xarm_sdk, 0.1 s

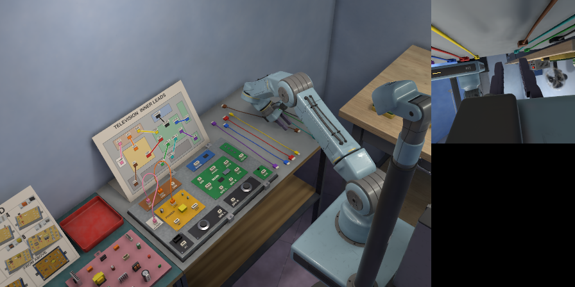R 545 -219 46, -72 -20 -66, 27 -96 0, 25. Base. Camera -267 878 1343, 53 -46 -71, -71 -70 -7
arm.set_servo_cartesian([544.9, -219.5, 46.2, -179.7, 48.6, 15.8])
arm.set_gripper_position(298)
base.move(0.0, 0.0, 0.0)

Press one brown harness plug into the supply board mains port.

arm.set_servo_cartesian([544.7, -237.6, 42.8, -180.2, 51.0, 16.4])
